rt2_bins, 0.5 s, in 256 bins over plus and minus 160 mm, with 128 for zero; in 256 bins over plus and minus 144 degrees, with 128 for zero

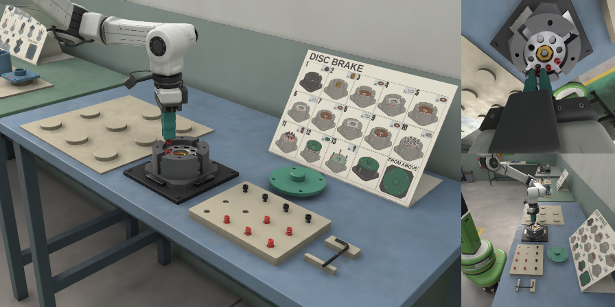R 636 -123 107, 0 0 -100, -50 -86 0, 10. Base. Camera -156 -1061 641, 66 61 -43, 69 -73 3

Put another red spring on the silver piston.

0 128 128 114 128 128 128 255 128 128 128
